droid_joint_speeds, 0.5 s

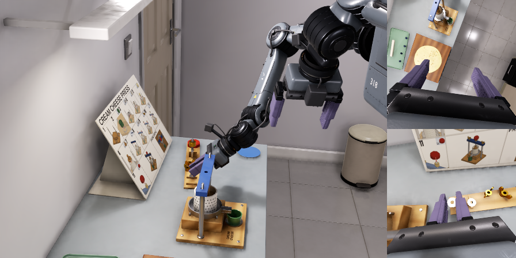R joints 56 65 -113 103 19 -45 -86, 497 -376 71, 75 -13 -65, -16 -99 0, 21. L joints 133 56 -101 125 -73 39 -107, 379 173 504, 1 -35 -94, -99 9 -4, 94. Torso joints 586. Base. Camera 729 1018 907, -14 -89 -44, -99 15 3

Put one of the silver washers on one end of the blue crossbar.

[0.41, 0.39, 0.17, 0.59, -0.68, 0.01, 0.07, 0.80, 0.00, 0.00, 0.00, 0.00, 0.00, 0.00, 0.00, 0.00, -0.001, 0.000, 0.000, 0.000]
